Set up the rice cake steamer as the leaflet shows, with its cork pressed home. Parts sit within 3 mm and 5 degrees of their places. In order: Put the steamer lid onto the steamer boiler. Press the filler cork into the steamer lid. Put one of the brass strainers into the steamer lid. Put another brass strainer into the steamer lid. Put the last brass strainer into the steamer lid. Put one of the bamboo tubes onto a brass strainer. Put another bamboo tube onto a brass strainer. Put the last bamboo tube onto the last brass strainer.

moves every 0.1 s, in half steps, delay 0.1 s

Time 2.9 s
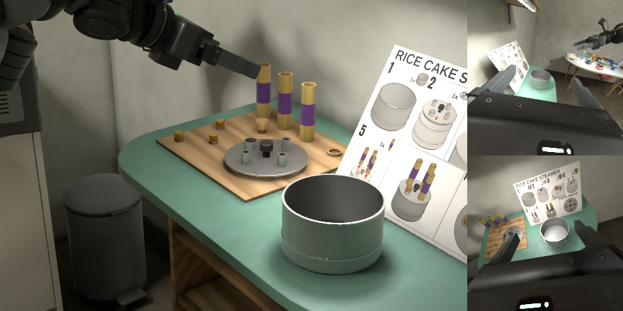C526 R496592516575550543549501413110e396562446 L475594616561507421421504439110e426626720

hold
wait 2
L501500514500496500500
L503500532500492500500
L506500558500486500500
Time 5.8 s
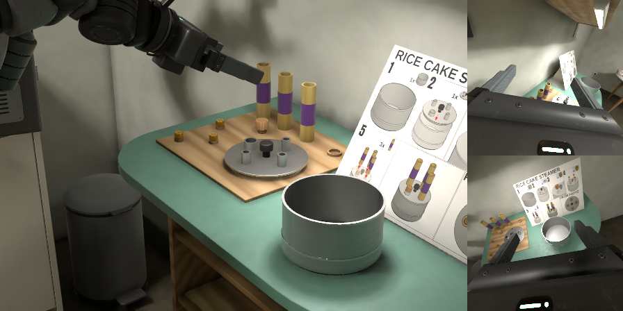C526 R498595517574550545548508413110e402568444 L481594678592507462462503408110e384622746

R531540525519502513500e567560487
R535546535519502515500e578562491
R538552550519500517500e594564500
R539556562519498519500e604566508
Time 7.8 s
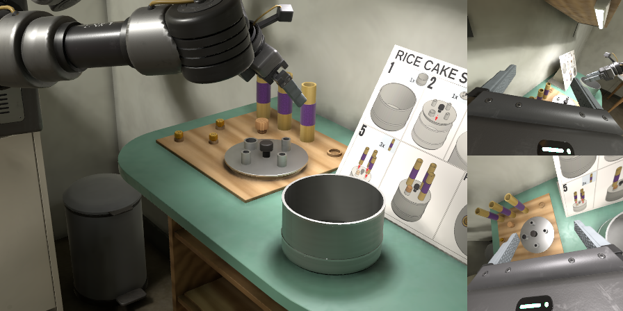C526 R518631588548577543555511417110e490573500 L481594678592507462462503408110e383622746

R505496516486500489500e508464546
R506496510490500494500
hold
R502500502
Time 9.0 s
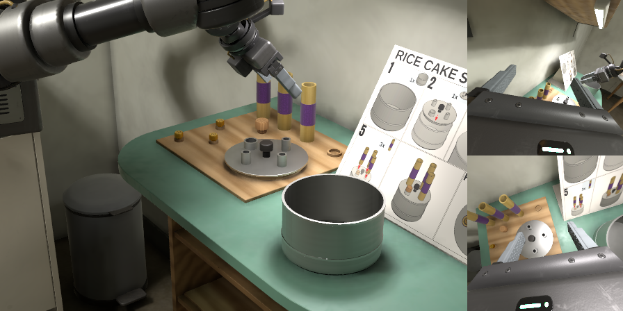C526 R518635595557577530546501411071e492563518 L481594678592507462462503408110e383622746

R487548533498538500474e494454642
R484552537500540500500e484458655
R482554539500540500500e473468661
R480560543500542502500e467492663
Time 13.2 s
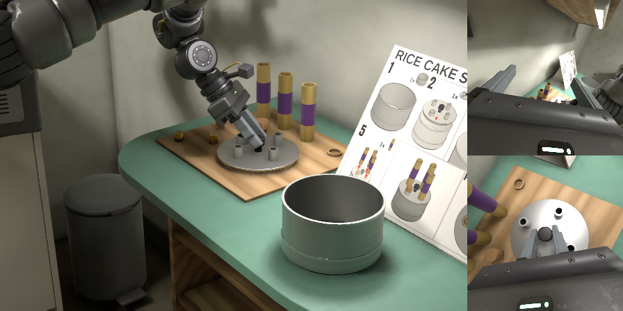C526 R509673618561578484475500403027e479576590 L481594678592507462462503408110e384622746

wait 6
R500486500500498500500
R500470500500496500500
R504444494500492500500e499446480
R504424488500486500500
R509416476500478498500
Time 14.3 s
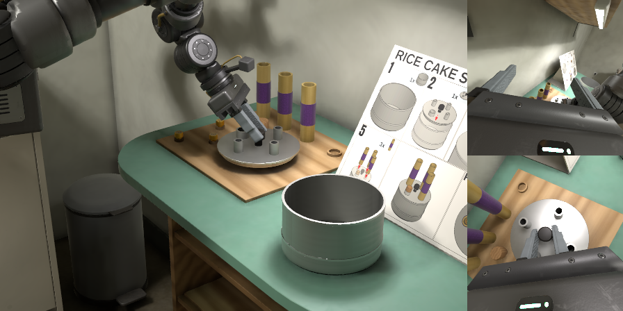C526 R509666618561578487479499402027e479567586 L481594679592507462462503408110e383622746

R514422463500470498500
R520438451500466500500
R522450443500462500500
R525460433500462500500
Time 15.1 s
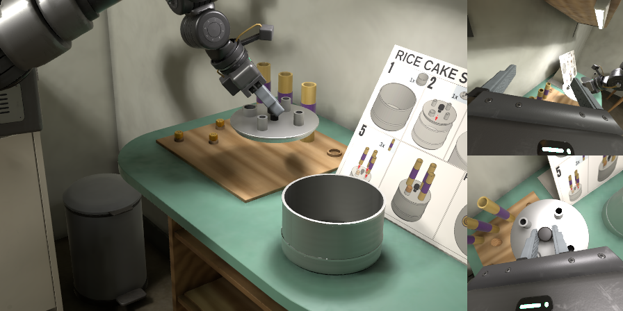C526 R518646595561578517527500404027e490554533 L481594679592507462462503408110e383622746

R523492433500460500500e493540328
R521492439500460500500e479544335
R519492439500460500500e468550347
R521494433500460500500e456550356
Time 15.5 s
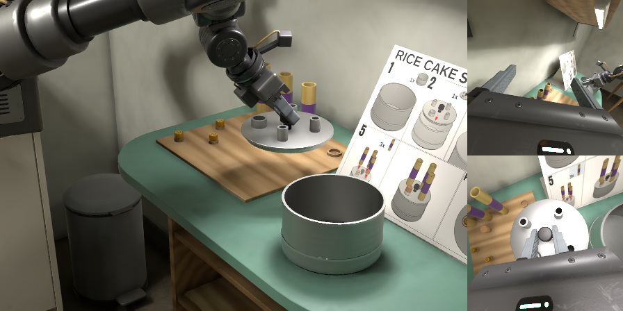C526 R522645581554578532552500414027e486563501 L481594678592507462462503408110e383622746

R523496429500458498500e449550370
R523498425500460498500e447546390
R523498425500460498500e446550402
R523498423500460500500e449550418
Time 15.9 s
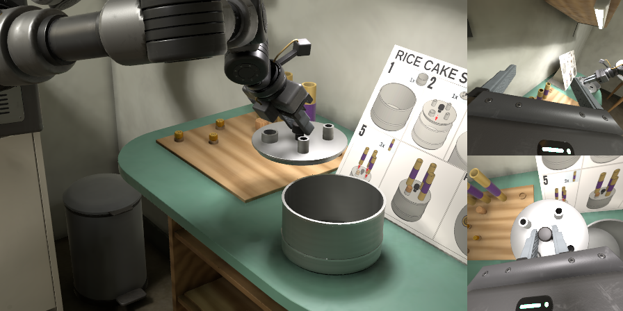C526 R527644567543578546573500432027e476572477 L481594678592507462462503408110e383622746

R523498423500460500500
R521498421500460500500
R521498423500462498500
R519502433500466498500
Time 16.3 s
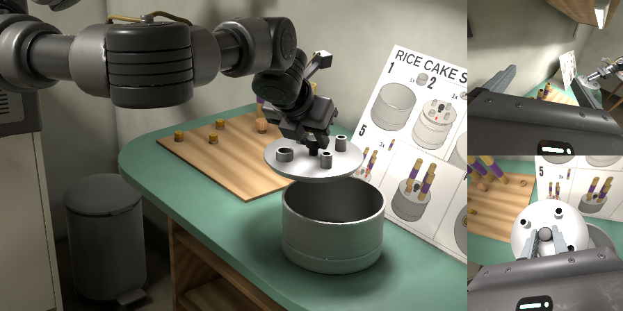C526 R531644551528578556589500455027e469579467 L481594678592507462462503408110e383622746

R516504447500470500500
R512508460500478500500
R507508474498486500500
R503506486
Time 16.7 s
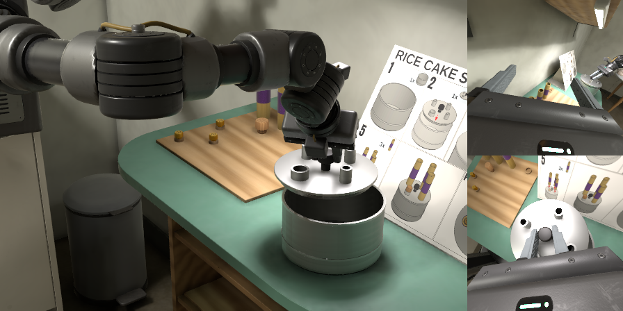C526 R534645541518577561596500472027e468579467 L481594678592507462462503408110e383622746

R500502496500496500500
hold
R500498500
hold
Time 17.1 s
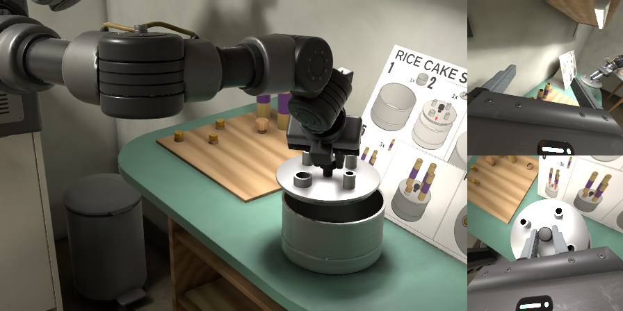C526 R535646540516578561597500475027e468580467 L481594678592507462462503408110e383622746

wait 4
R498498500
hold
hold
hold
R502500490
R507504480
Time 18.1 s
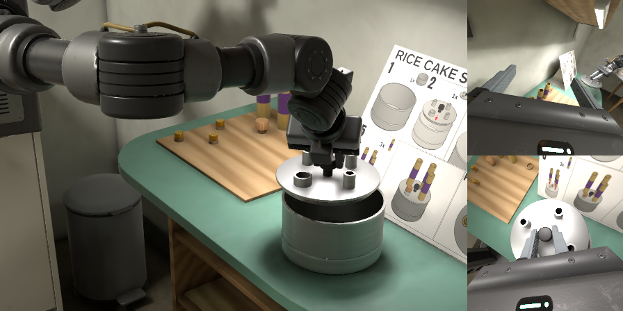C526 R534646540516578561597500475027e468580467 L481594678592507462462503408110e383622746

R509510474
R509516474
R507518480
R502520490
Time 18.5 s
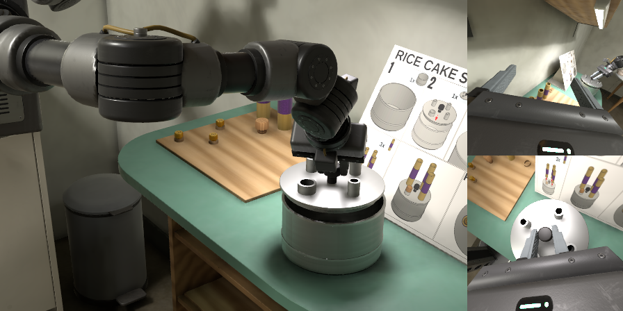C526 R536649535516578561597500475027e468581466 L481594678592507462462503408110e383622746

R500518498
R500516500
R500510500
hold
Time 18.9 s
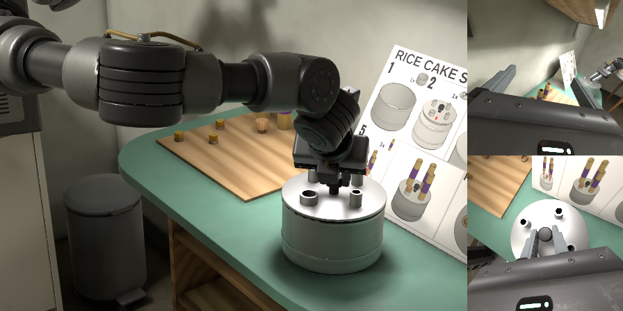C526 R537653535516578561597500475027e469582466 L481594678592507462462503408110e383622746

hold
R498498500500502500500
hold
hold
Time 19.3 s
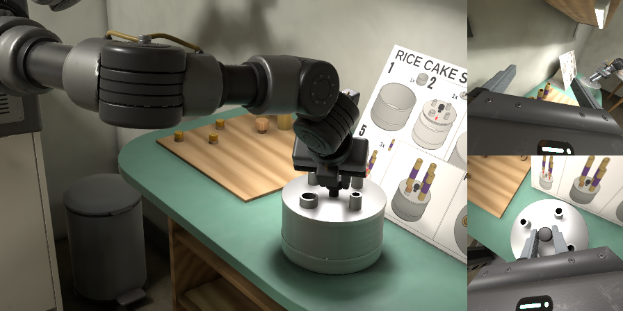C526 R537653534517578561597500474027e468583466 L481594678592507462462503408110e383622746

hold
R500500500500500500515
hold
hold
hold
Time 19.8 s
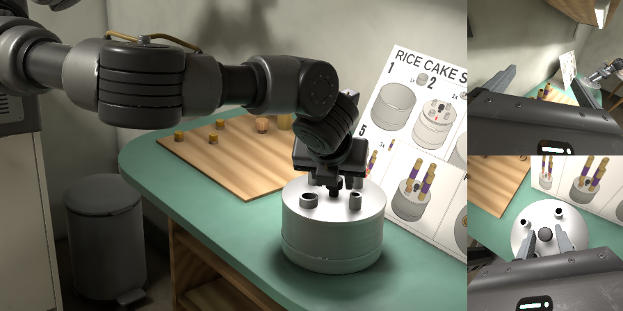C526 R537653535517578561597500474042e468583466 L481594678592507462462503408110e383622746

hold
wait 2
R500484500
R500470504500504500500
R495458522500510500500
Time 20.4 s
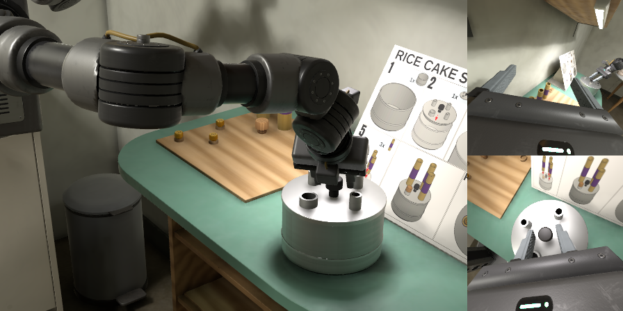C526 R537650535517578561596500473042e468582466 L481594678592507462462503408110e383622746

R488460548500514500503
R483478577500516500500
R478504601500516500500
R475518613500516500500e536494538
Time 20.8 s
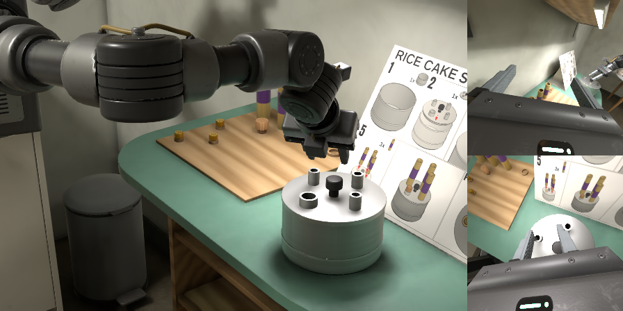C526 R534646548523578558593500463045e470580468 L481594678592507462462503408110e383622746

R475520615500516498500e544490550
R475520615502514498500e549488562
R473520615502514500500e553494570
R473518615502516500500
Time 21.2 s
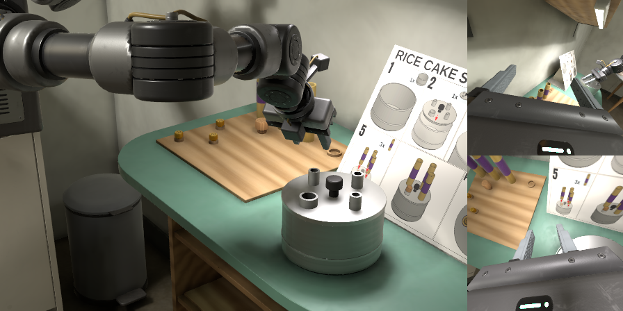C526 R529650572530577556589500454045e480578480 L481594678592507462462503408110e384622746

R475518615500516500500
R475518615500516500500
R473518615500518500500e551492616
R473516615502518498500e545492626
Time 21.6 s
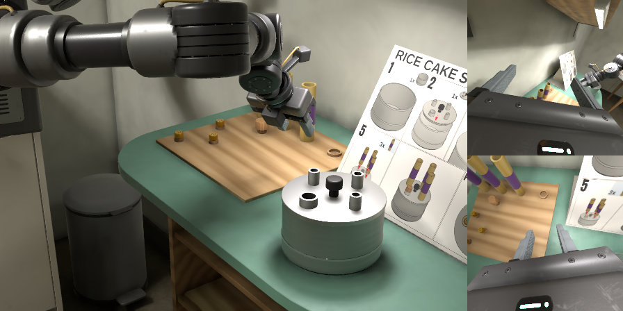C526 R524654595536578552582500443045e491578501 L481594678592507462462503408110e384622746

R473516613500518498500e537494632
R473518613500516500500e528498639
R473518613500516500500e518500643
R475516613500516498500e508502644
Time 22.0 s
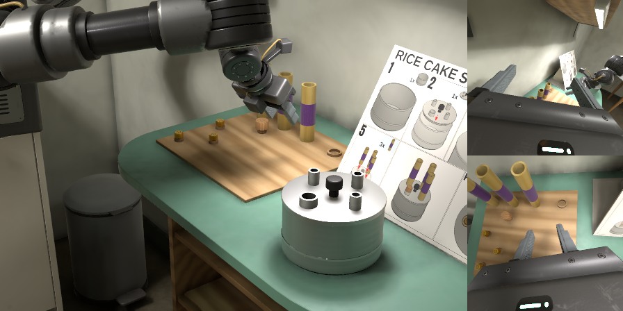C526 R519657617542577548575500434045e497577528 L481594678592507462462503408110e384622746

R473516615500516498500e498508646
R473518613502516500500e488512644
R473522611502518500500
R478530595500518500500
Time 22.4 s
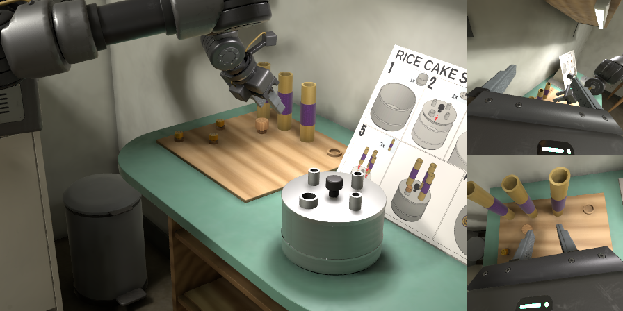C526 R514661640547577543567500426045e495579557 L481594678592507462462503408110e383622746

R481542575500516498500
R490540544500510498500
R495532518500506500500
R500518502
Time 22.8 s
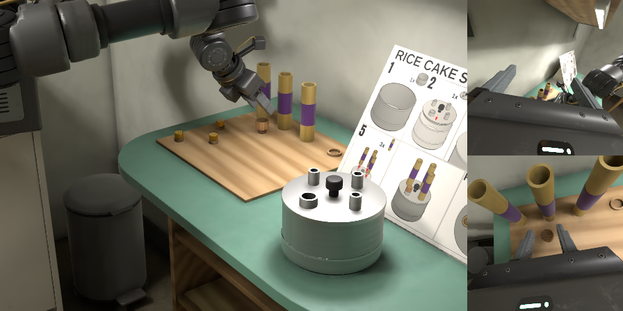C526 R511669651551577539561500421045e491586571 L481594679592507462462503408110e383622746

R500510498
hold
hold
hold
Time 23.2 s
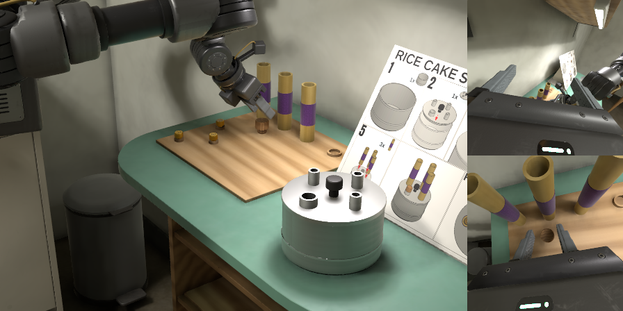C526 R511670651551577538561500420045e491587571 L481594678592507462462503408110e383622746

hold
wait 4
R502500498
hold
hold
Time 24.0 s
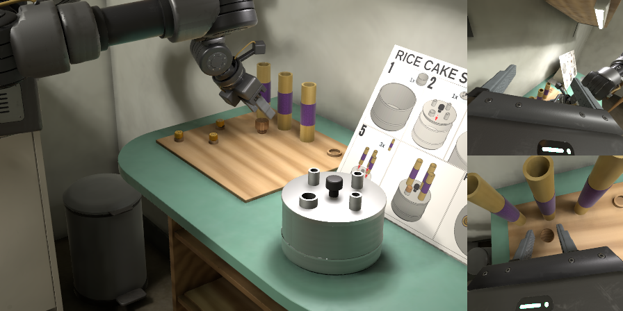C526 R512670651551577539561500420045e491587571 L481594678592507462462503408110e383622746

hold
R500506500
R502514500
R502522500
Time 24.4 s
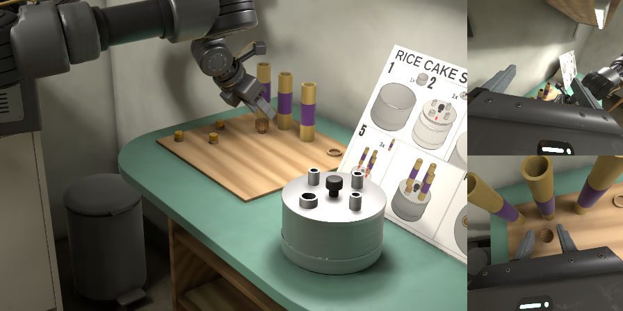C526 R512671651551577538561500420045e491588571 L481594678592507462462503408110e383622746

R500526500
R500522500
R500516500
R500510500
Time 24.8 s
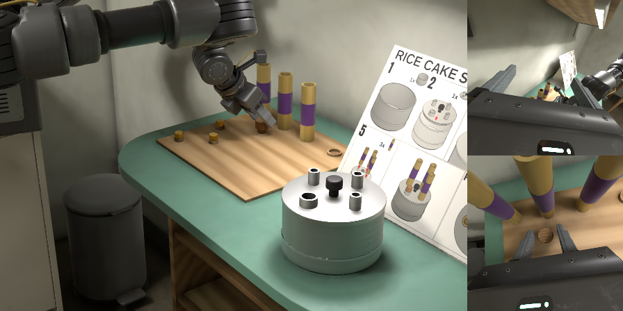C526 R512676651551577538561500420045e491591572 L481594678592507462462503408110e383622746

hold
hold
R500498500500502500460
R498498500500502500460
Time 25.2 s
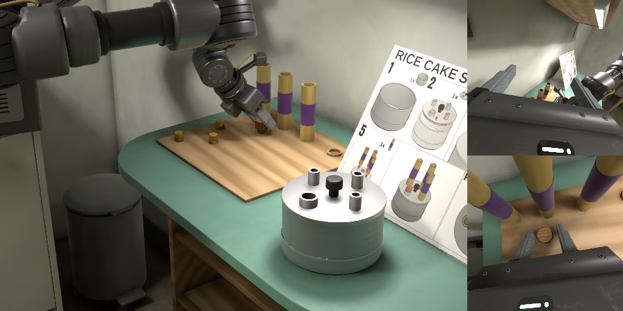C526 R512676651551577538560500420042e491592572 L481594678592507462462503408110e383622746

R498498500500500500460
R500500500500498500470
hold
hold
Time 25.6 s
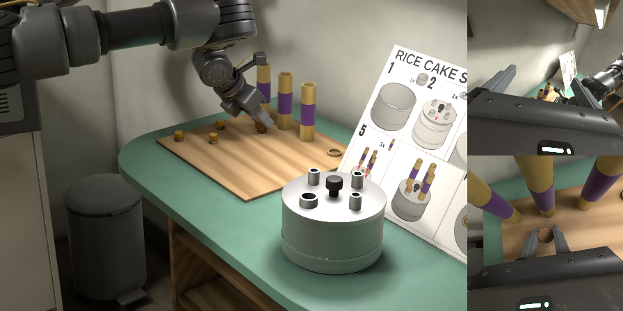C526 R512676651551577538561500420029e491592572 L481594678592507462462503408110e383622746

hold
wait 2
R500486498
R500472496
R501450486500502500500e502460490
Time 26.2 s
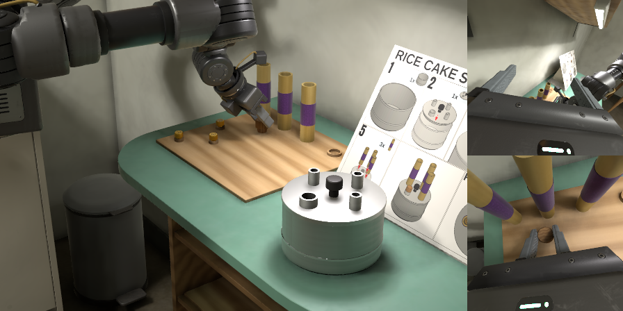C526 R512674651551577539561500420029e491590571 L481594678592507462462503408110e383622746

R501440468500504500500e505448478
R503444436500510500500
R504460406500514500500
R507472388500514500500
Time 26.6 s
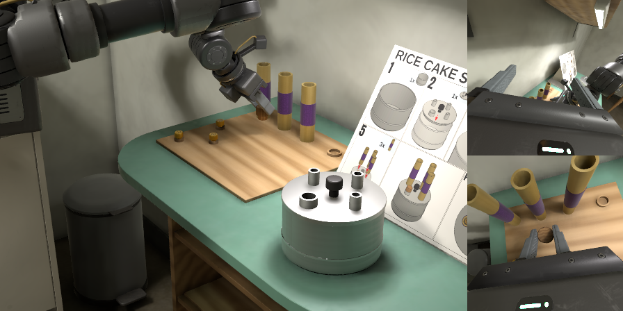C526 R512664639553577536556500417029e494581563 L481594679592507462462503408110e383622746

R509474384500514500500
R507474386500516500500e509464422
R507474386498516500500e505462424
R505474386498516500500e501464424
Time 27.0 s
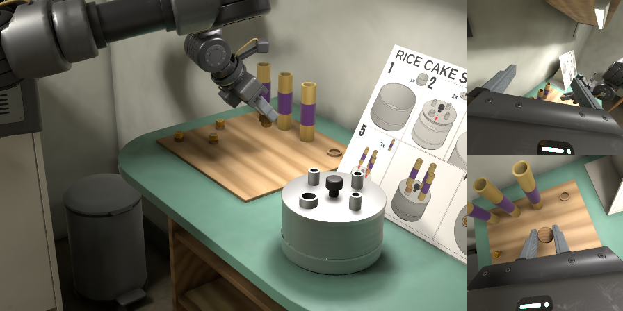C526 R514658617557576531547500412029e496574547 L481594678592507462462503408110e383622746

R507476386498516500500
R507476384500516500500
R507474384500514502500
R507474384498514502500
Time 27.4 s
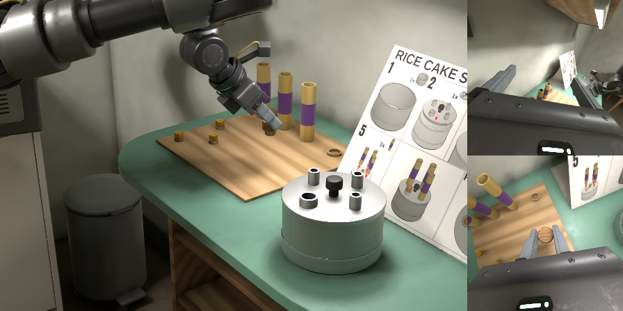C526 R515653594560576525538500408029e495569528 L481594678592507462462503408110e383622746

R505476384498516500500e480474405
R505476384500516500500
R507474388500516500500
R509476386498516500500
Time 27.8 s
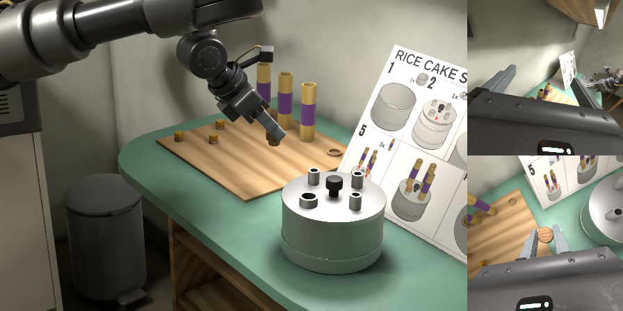C526 R516648571562577519528500404029e490566508 L481594678592507462462503408110e383622746

R511476384498518500500
R515478385500518500500e447502388
R519480387500516500500e439514385
R525484389500514500500e435530387
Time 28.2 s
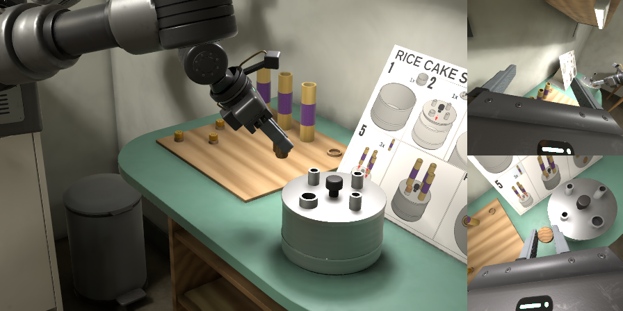C526 R518643548563577511517500401029e480567485 L481594678592507462462503408110e383622746

R533490391500512500500e432542397
R538498401500512500500
R535506419500512500500
R526512449498510500500
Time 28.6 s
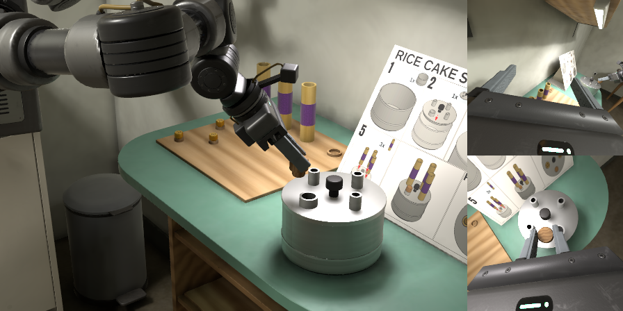C526 R525643528564577506509500400029e468575467 L481594678592507462462503408110e383622746

R513518477498506500500
R504514492
R502506498500502498500
hold
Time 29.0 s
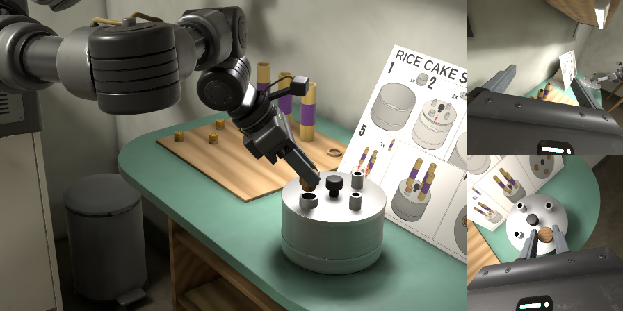C526 R527645525564577503506499400029e467577466 L481594678592507462462503408110e383622746

R498500500
hold
R500500500
hold
R500504500
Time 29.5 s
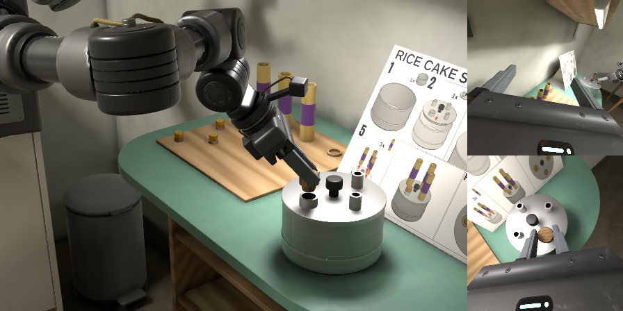C526 R527645525564577503506500400029e467577466 L481594678592507462462503408110e384622746

R500512500
R500518500
R500520500
R500520502
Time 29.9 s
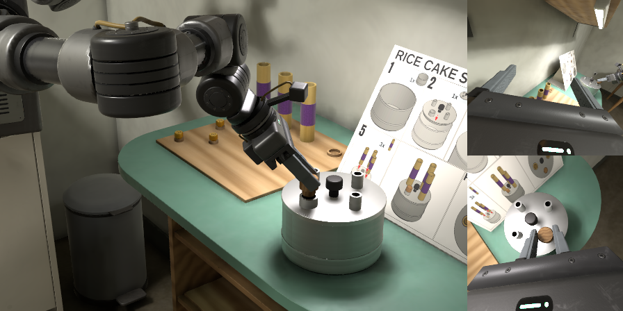C526 R527648525564577503506499400029e467579466 L481594678592507462462503408110e384622746

R500520502
R500522500
R502520500
R502520500
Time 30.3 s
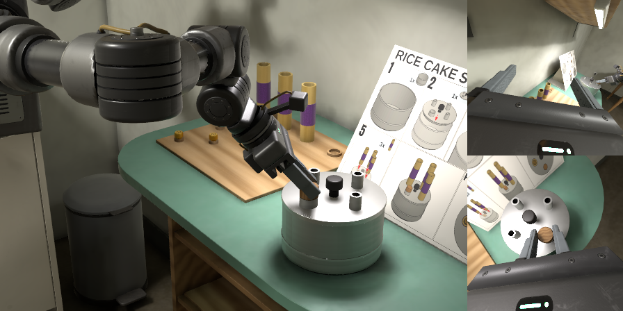C526 R527651525565576503505500400029e468580466 L481594678592507462462503408110e384622746

R504528500
R504530498
hold
hold
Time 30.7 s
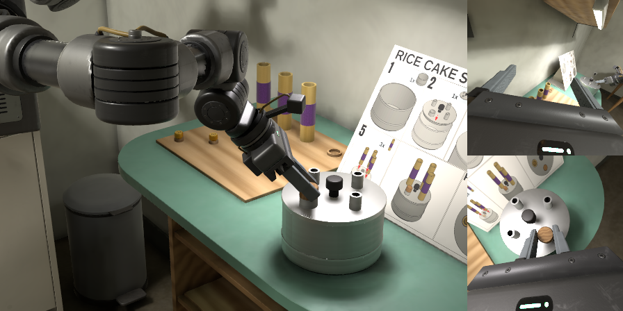C526 R527652525566575503505500400029e468581466 L480594678592507462462503408110e383622746

hold
R500512498
R498502498
R498496500
R498492500
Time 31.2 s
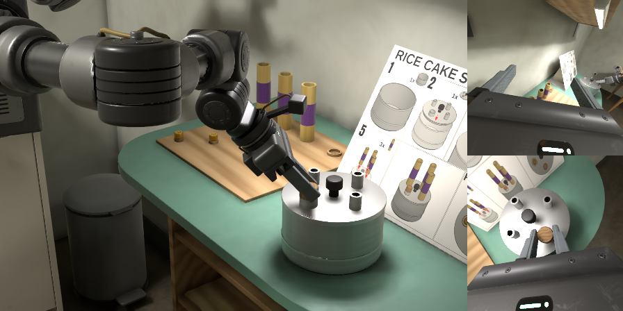C526 R527652525565576504506500400029e468581466 L481594678592507462462503408110e383622746

R496490500
R498492500 L498500500
hold
hold
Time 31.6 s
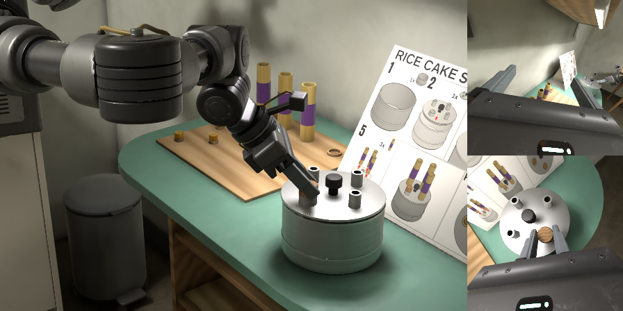C526 R527651525564577503506499400029e468580466 L481594678592507462462503408110e384622746

hold
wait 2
R498502502
R498506502e500498500
R500506500e500498500
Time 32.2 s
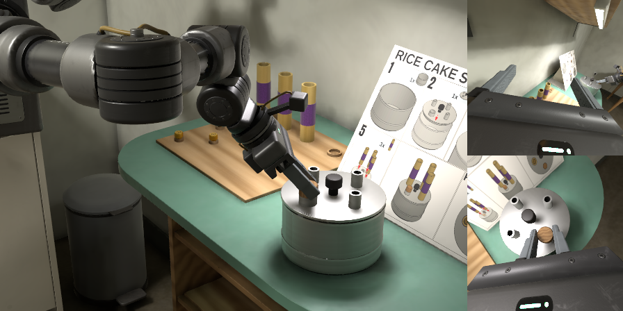C526 R527652525564577503506499400029e468580466 L481594678592507462462503408110e384622746

R500502500e500498500
hold
hold
hold
R498500500500500502513
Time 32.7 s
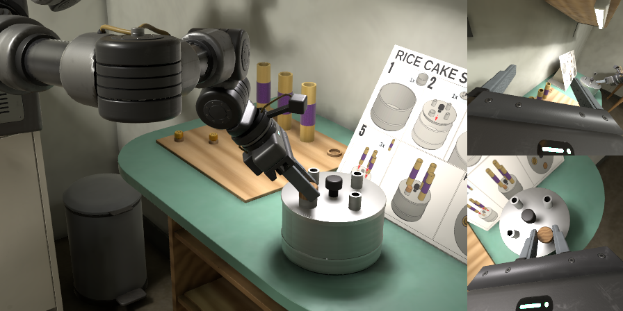C526 R527652525565576504506500400029e468580466 L481594678592507462462503408110e383622746

hold
hold
hold
hold
hold
